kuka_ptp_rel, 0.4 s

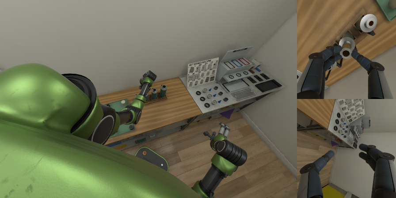R joints 5 -21 143 0 -100 1, 460 -254 383, 89 -9 -45, 45 -4 89, 62, tips 0 -40 146, 12 39 147, -12 39 147. L joints 10 22 76 -36 -88 -105, 601 373 209, 1 -5 -100, 5 100 -5, 22, tips 0 20 146, 12 -20 147, -12 -18 147. Torso joints 816. Base. Head 31 58. Camera 93 36 1008, 46 27 -85, 51 -86 0

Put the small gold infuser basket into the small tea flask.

R: GRIP(62.2)
L: PTP_REL {A1 -0.03, A2 -0.04, A3 -0.60, A4 -0.02, A5 0.50, A6 0.40}
L: GRIP(7.0)
